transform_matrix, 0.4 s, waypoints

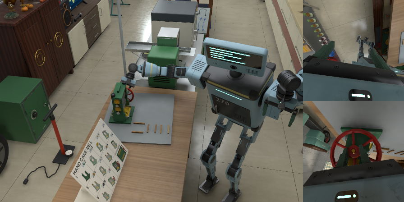R 310 -750 113, 72 17 -68, -52 77 -36, 33. L 346 332 495, 0 0 -100, 0 -100 0, 110. Base. Camera 1457 558 1390, -58 -53 -62, -65 76 -3
right matrix: -0.462 -0.525 0.715 0.310 -0.612 0.772 0.171 -0.750 -0.642 -0.359 -0.678 0.113; gripper: 0.033
left matrix: 1.000 0.001 0.004 0.346 0.001 -1.000 0.000 0.332 0.004 0.000 -1.000 0.495; gripper: 0.110
base: 0.000 0.000 0.000

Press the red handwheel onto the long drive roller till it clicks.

right matrix: -0.454 -0.525 0.720 0.313 -0.611 0.771 0.177 -0.748 -0.648 -0.360 -0.671 0.114; gripper: 0.000
left matrix: 1.000 0.001 0.003 0.348 0.001 -1.000 -0.001 0.333 0.003 0.001 -1.000 0.494
base: 0.000 0.000 -0.001
